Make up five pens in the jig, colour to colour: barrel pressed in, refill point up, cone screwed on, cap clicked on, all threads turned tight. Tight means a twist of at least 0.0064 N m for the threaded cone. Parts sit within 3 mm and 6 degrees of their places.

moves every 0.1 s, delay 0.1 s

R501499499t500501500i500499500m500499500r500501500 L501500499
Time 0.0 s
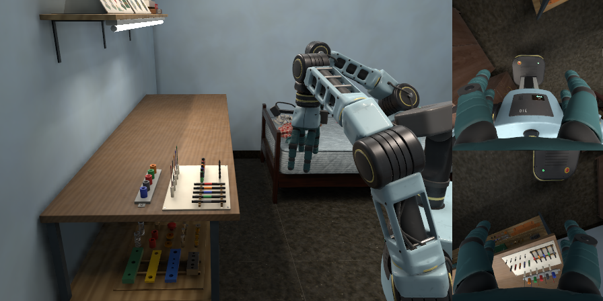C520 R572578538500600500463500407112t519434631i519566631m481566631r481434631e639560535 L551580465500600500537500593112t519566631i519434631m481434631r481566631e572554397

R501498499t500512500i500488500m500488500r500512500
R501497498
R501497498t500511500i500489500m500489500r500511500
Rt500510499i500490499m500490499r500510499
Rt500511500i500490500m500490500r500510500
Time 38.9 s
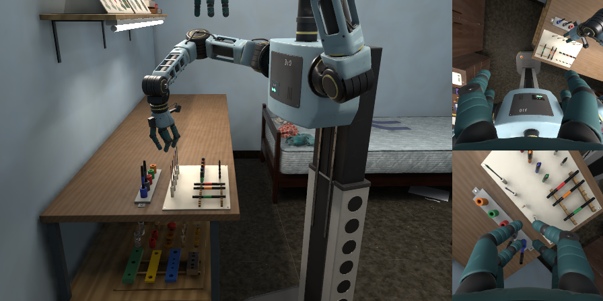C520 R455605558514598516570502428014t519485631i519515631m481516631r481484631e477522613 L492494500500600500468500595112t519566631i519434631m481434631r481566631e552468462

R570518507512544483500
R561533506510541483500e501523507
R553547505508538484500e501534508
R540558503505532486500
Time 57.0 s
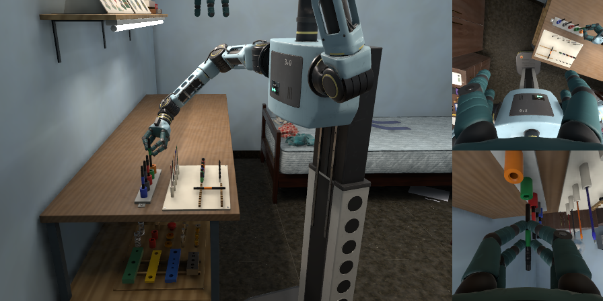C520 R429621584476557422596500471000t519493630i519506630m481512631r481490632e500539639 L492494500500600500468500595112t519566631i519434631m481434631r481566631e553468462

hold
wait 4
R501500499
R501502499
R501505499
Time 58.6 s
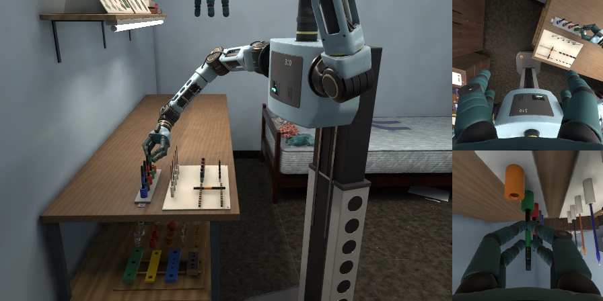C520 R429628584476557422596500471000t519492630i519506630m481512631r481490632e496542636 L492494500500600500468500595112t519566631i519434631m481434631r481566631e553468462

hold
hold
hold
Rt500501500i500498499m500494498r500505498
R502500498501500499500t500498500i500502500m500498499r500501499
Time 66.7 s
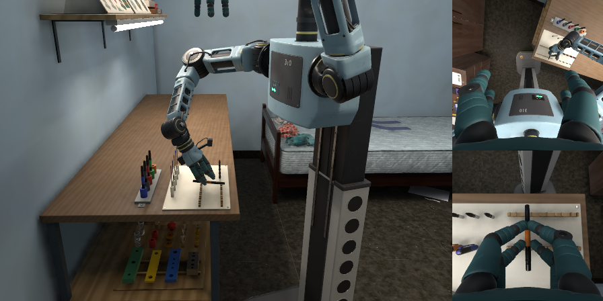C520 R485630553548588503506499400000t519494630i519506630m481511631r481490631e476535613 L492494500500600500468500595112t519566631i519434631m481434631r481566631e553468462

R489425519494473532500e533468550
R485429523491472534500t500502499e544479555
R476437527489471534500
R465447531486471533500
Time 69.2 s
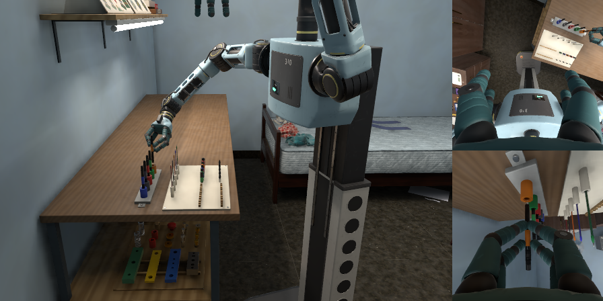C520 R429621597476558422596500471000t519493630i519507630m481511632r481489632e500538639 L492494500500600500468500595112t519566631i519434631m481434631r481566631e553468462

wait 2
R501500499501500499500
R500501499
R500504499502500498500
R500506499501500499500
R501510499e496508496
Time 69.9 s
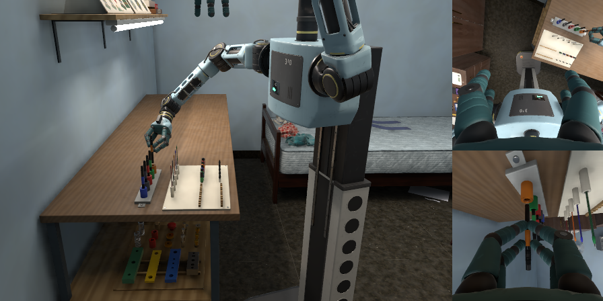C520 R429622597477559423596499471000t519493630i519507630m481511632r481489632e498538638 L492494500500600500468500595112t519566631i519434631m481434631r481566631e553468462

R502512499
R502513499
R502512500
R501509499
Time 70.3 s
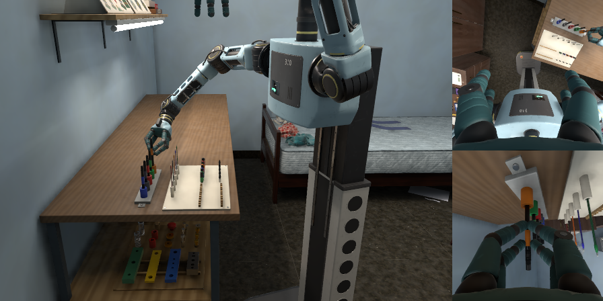C520 R429626597477559423596499471000t519493630i519507630m481511632r481489632e497540637 L492494500500600500468500595112t519566631i519434631m481434631r481566631e553468462

R501507500
hold
hold
hold
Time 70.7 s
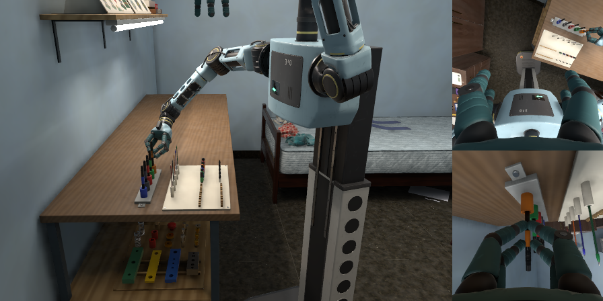C520 R429628597477559423596499471000t519493630i519507630m481511632r481489632e496541636 L492494500500600500468500595112t519566631i519434631m481434631r481566631e553468462

hold
R501500499e502504501
R501500498502500499500t500499500i500500499m500496498r500504498e504503502
R501500497508500497500t500495500i500505500m500501499r500499499e505499504
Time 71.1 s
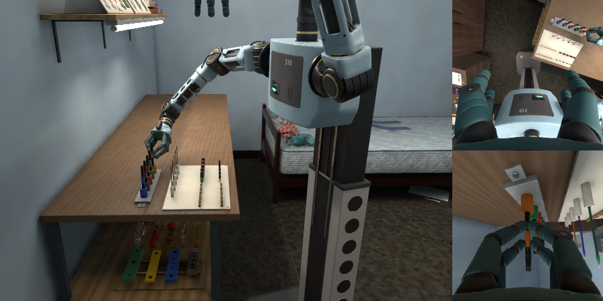C520 R429628597477559423596499471000t519493631i519507630m481511632r481489632e497542636 L492494500500600500468500595112t519566631i519434631m481434631r481566631e553468462

R501499496516499495500t500492500i500508500m500504499r500496499
R501499493527499492500t500493501i500508501r500495500e504487505
R500499492536499490500i500505501m500503500e498485501
R498498491542500489500r500498500e491486495
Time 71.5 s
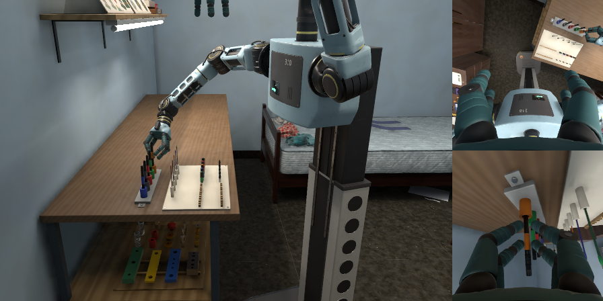C520 R430629596484576437596497472013t519486631i519514631m481515631r481485631e498539638 L492494500500600500468500595112t519566631i519434631m481434631r481566631e553468462

R496498492544500489500t500499500e480489486
R495499492543500490500e474492479
R494501494540500491500
R495505495534501493500
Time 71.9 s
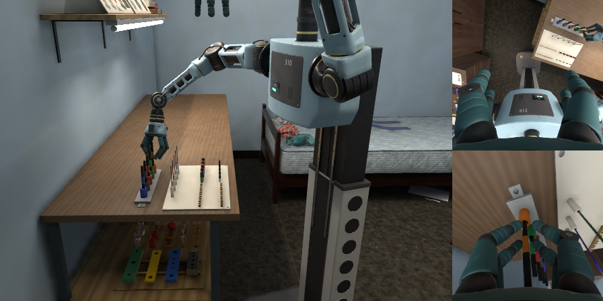C520 R429630594495597475596498472014t519485631i519515631m481515631r481485631e492536633 L492494500500600500468500595112t519566631i519434631m481434631r481566631e553468462

R497511496527501494500e471504470
R499518497518501496500
R501524498
R502528499
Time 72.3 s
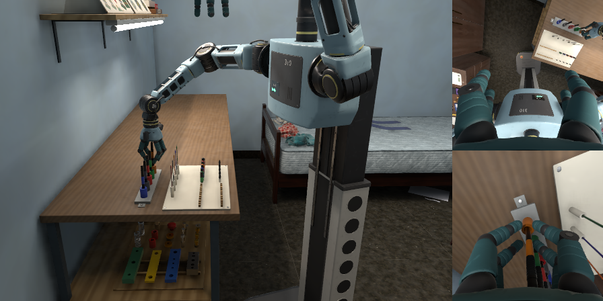C520 R428635594500600499596500470014t519485631i519515631m481515631r481485631e485537625 L492494500500600500468500595112t519566631i519434631m481434631r481566631e553468462

R502528499
R502522500
R502516500
hold
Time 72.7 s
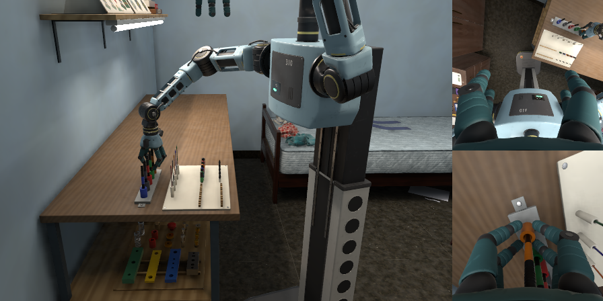C520 R428640593499600500595500470014t519485631i519515631m481515631r481485631e483540623 L493494500500600500468500595112t519566631i519434631m481434631r481566631e552468462

hold
hold
hold
R502497502
R502481502
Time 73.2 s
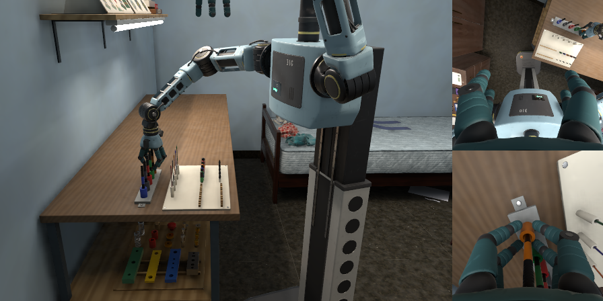C520 R428640593499600500596501470014t519485631i519515631m481515631r481485631e483540623 L493494499500600500468500595112t519566631i519434631m481434631r481566631e552468462

R502458501
R502435500
R504419498
R506416495500503500500
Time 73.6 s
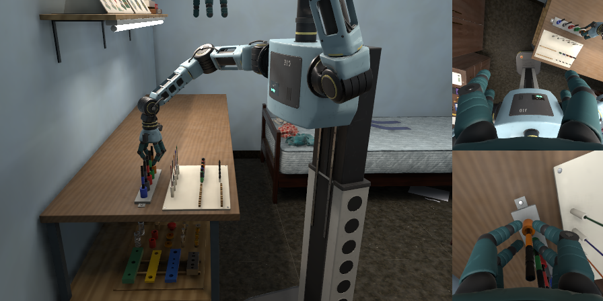C520 R428628594500600500595500470014t519485631i519515631m481515631r481485631e487535629 L491494500501600500468500595112t519566631i519434631m481434631r481566631e553468462

R514429483500513500500
R523447468500525499500
R532468455500536499500e502488501
R539483448500542499500
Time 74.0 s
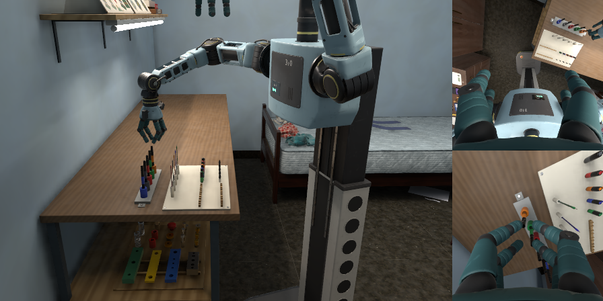C520 R432607588499600500590501457014t519485631i519515631m481515631r481485631e491530632 L492494500500600500468500595112t519566631i519434631m481434631r481566631e552468462

R543494445500545499500
R544502446500545499500
R538515454499539499500
R529528466499530499500
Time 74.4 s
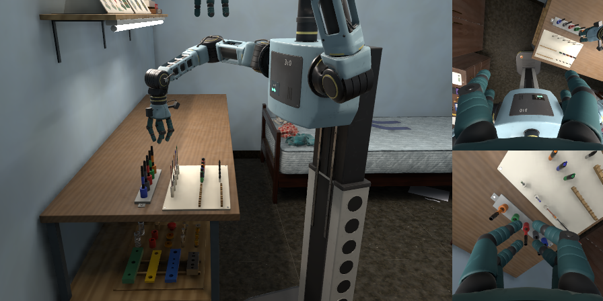C520 R444605572499600501562501421014t519485631i519515631m481515631r481485631e488529630 L492494500500600500468500595112t519566631i519434631m481434631r481566631e553468462

R518533479499518499500
R510530489
R505523495
R504517498
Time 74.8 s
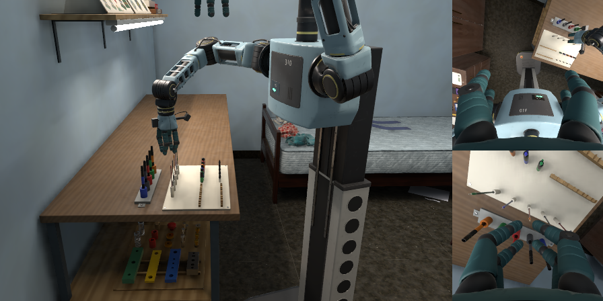C520 R449615566500600500545500410014t519485631i519515631m481515631r481485631e485531626 L492494500500600500468500595112t519566631i519434631m481434631r481566631e552468462

R502511499
R502507499
hold
hold
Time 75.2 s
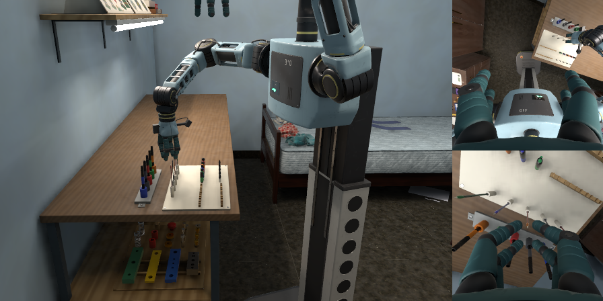C520 R449618565500600500544500410014t519485631i519515631m481515631r481485631e484532626 L492494500500600500468500595112t519566631i519434631m481434631r481566631e553468462

hold
hold
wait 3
Rt500505500i500495500m500495500r500505500
hold
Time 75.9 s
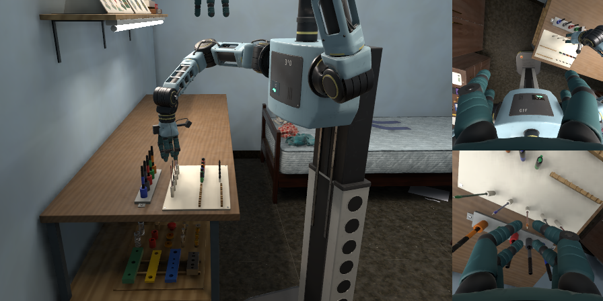C520 R449619565500600500544500410013t519485631i519514631m481515631r481485631e484532626 L492494500500600500468500595112t519566631i519434631m481434631r481566631e553468462

Rt500505500i500495500m500495500
Rt500505500i500495500m500495500r500505500
Rt500505500i500495500m500495500r500505500
Rt500505500i500495500m500495500r500505500
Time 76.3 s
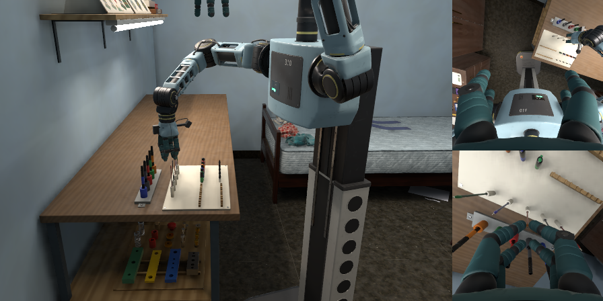C520 R449619565500600500544500410001t519491632i519509632m481509631r481491631e484532626 L492494500500600500468500595112t519566631i519434631m481434631r481566631e553468462

R501492500t500500499i500499500m500495500r500505500
R501480500t500504498i500494497m500496498r500504498
R501464500i500493497e506487506
R501449499t500505498i500493497m500495497r500504497
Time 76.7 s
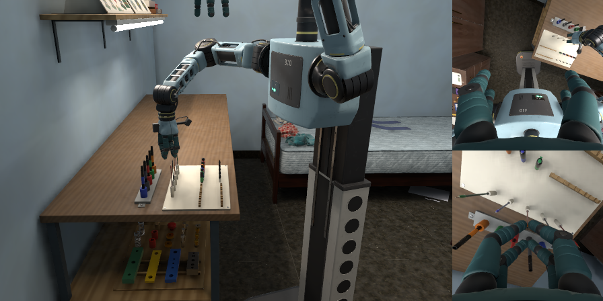C520 R449614566500600500544500410000t519492631i519508632m481507631r481493631e485531627 L492494500500600500468500595112t519566631i519434631m481434631r481566631e553468462

R502436499r500504498
R502426500
R495424506
R484429518
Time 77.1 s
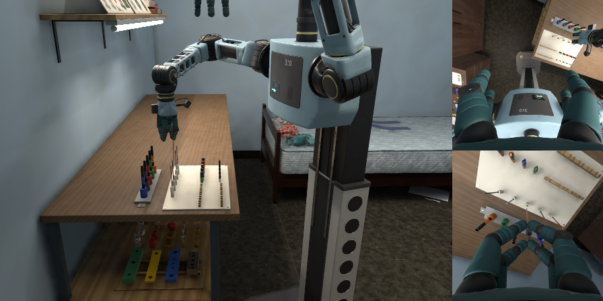C520 R449594566500600500544500410000t519492631i519508632m481506631r481493630e489526630 L492494500500600500468500595112t519566631i519434631m481434631r481566631e553468462

R470445532
R457465546
R448484554e501498501
R445497557e497498497
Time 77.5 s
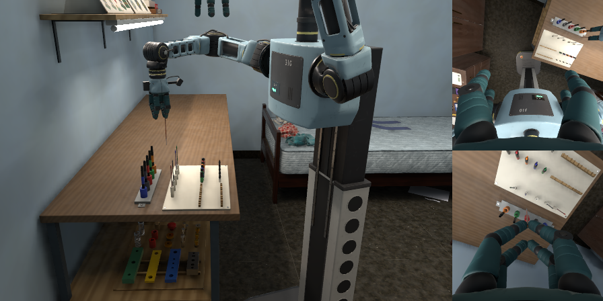C520 R438580577500600499544499410000t519492631i519508632m481506631r481493631e491524632 L492494500500600500468500595112t519566631i519434631m481434631r481566631e552468462

R452508550
R466519536
R482522521
R492517510
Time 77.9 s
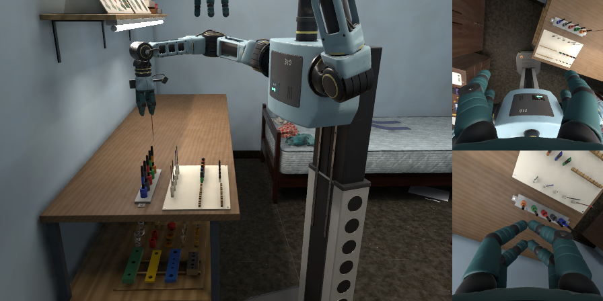C520 R425584590501600499544499410000t519492631i519508632m481506631r481493631e490524631 L492494500500600500468500595112t519566631i519434631m481434631r481566631e553468462

hold
hold
R501500500
hold
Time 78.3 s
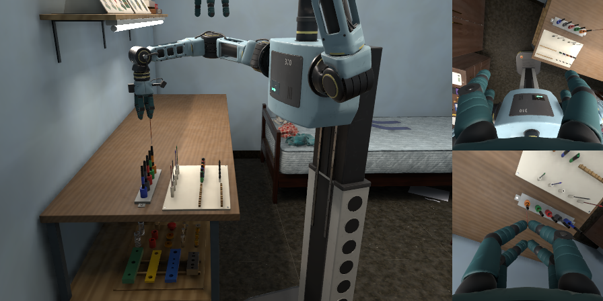C520 R424587591500600500544500410000t519492631i519508632m481506631r481493631e490525631 L492494500500600500468500595112t519566631i519434631m481434631r481566631e553468462

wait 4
R501500498
R501501496
R501503496
R501505497
R502506499
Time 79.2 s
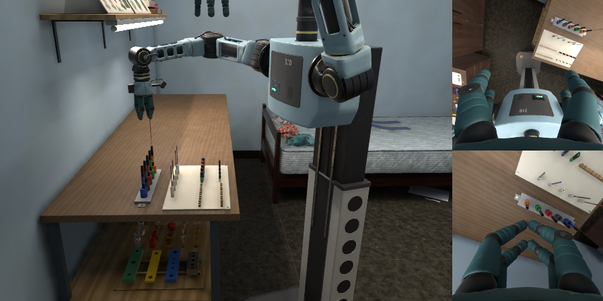C520 R424587590500600500544500410000t519492631i519508632m481506631r481493631e489525630 L492494500500600500468500595112t519566631i519434631m481434631r481566631e553468462

R502506499
R502504499
hold
hold
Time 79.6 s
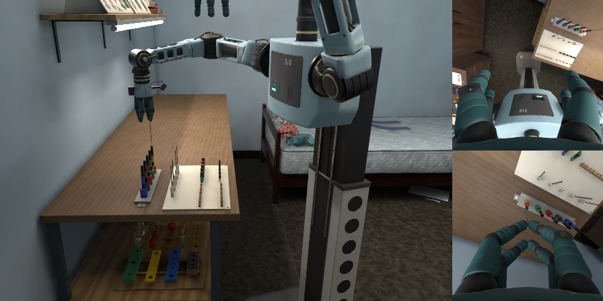C520 R424589590500600500544500410000t519492631i519508632m481506631r481493631e489526630 L492494500500600500468500595112t519566631i519434631m481434631r481566631e553468462

hold
hold
R501499500
hold
Rt500504499i500492497
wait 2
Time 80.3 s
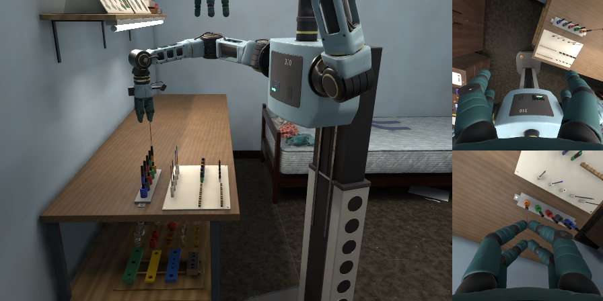C520 R424590590500600500544500410000t519492631i519508631m481506631r481493631e489526630 L492494500500600500468500595112t519566631i519434631m481434631r481566631e553468462

R502511499
R502525500
R501542500
R501554501499501500500
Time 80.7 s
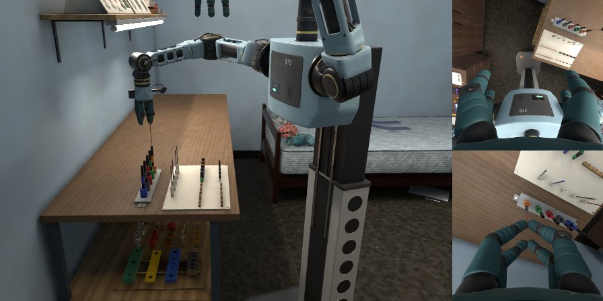C520 R424595590500600500544500410000t519492632i519508632m481506631r481493631e488527630 L492494500500600500468500595112t519566631i519434631m481434631r481566631e553468462

R501554500
R501549501
R502538500
R502528500
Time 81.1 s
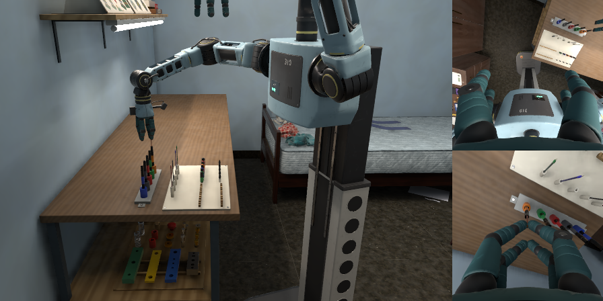C520 R424611591501600499544499410000t519492632i519508632m481506631r481493631e486531628 L492494500500600500468500595112t519566631i519434631m481434631r481566631e553468462

R502517500
hold
hold
hold
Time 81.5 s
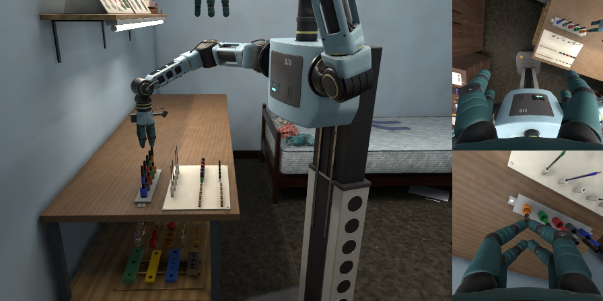C520 R424616591500600499543499410000t519492632i519508632m481506631r481493631e486533627 L492494500500600500468500595112t519566631i519434631m481434631r481566631e553468462

hold
R501498499t500503499i500495498m500497499r500503499
R501496499t500501500i500498500m500499500r500501500
R501486499t500499500i500501500m500501500r500499500e501493501 Le497501501
R504474499t500497500i500503500m500503500r500497500
R520467499t500495500i500505500m500505500r500495500
R539468499t500493499i500507499m500507500r500494500
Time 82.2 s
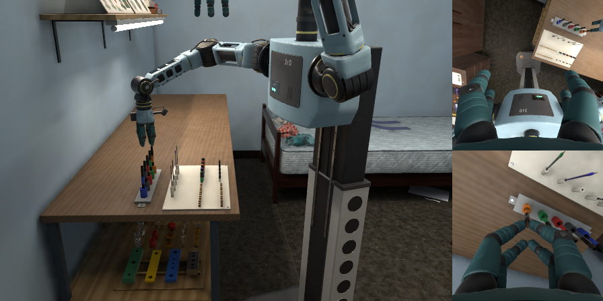C520 R424611591500600499543499410004t519490632i519510632m481508631r481491631e487530629 L492494500500600500468500595112t519566631i519434631m481434631r481566631e553468462

R558479499t500495499i500505499m500506500r500495500
R568493499501499500500t500498499r500496500
R561512498
R546528498
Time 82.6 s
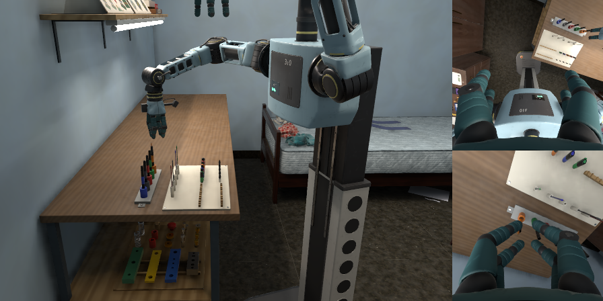C520 R440605591499600500544500410014t519485631i519515631m481514631r481486631e499531639 L492494500500600500468500595112t519566631i519434631m481434631r481566631e553468462

R528533498
R514531498
R506523499
R503517500
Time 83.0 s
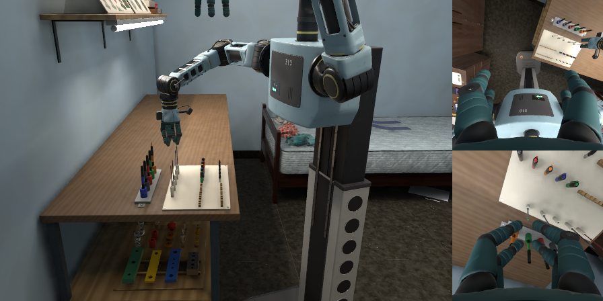C520 R449615590500600500544500410014t519485631i519515631m481515631r481485631e500533640 L492494500500600500468500595112t519566631i519434631m481434631r481566631e552468462

R503511500
hold
R502503499
hold
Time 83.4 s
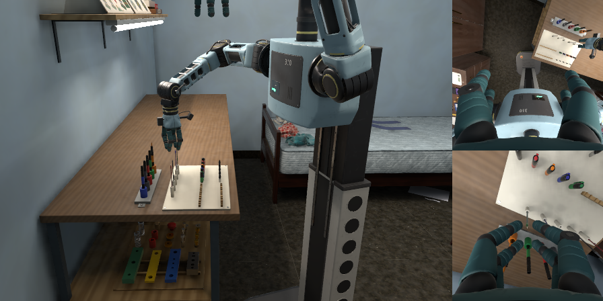C520 R449619590500600500544500410014t519485631i519515631m481515631r481485631e500534639 L492494500500600500468500595112t519566631i519434631m481434631r481566631e553468462

hold
hold
hold
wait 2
Rt500504500i500495500m500495500r500505500
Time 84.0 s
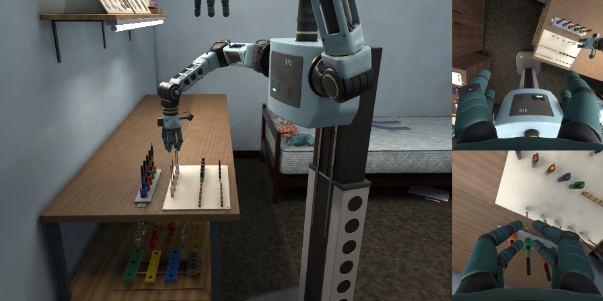C520 R449619590500600500544500410014t519485631i519515631m481515631r481485631e500534639 L492494500500600500468500595112t519566631i519434631m481434631r481566631e552468462

R500499500
Rt500504500m500495500
Rt500504500i500495500m500495500r500505500
Rt500504500i500495500m500495500r500505500
Rt500504500i500495500m500495500
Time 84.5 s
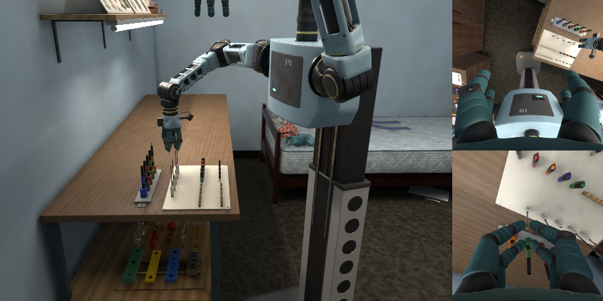C520 R449619590500600500544500410003t519490631i519510631m481509631r481491631e500534639 L492494500500600500468500595112t519566631i519434631m481434631r481566631e552468462

Ri500497500r500504500
Rt500502499i500495498m500496498r500504498
R501493499i500495497
R501482499t500504498i500493497m500494497r500506497
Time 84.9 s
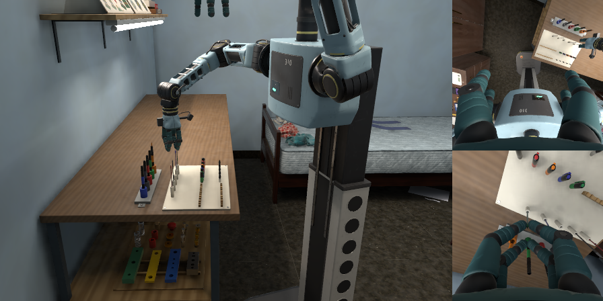C520 R449619590500600500544500410000t519491631i519508632m481506631r481493631e500534639 L492494500500600500468500595112t519566631i519434631m481434631r481566631e552468462

R502468499
R502456499
R503444499
R502434499
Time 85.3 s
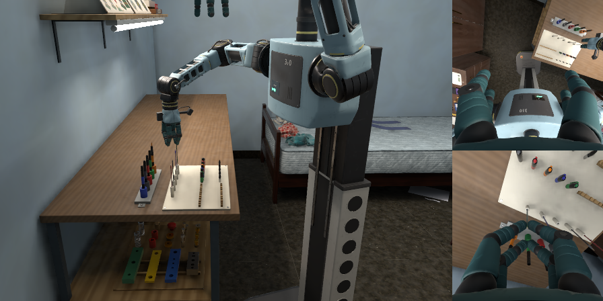C520 R449610590500600500544500410000t519492631i519507631m481506631r481493631e503533641 L492494500500600500468500595112t519566631i519434631m481434631r481566631e552468462

R498428497
R490427494
R475438487e478481485
R458456478e461476472
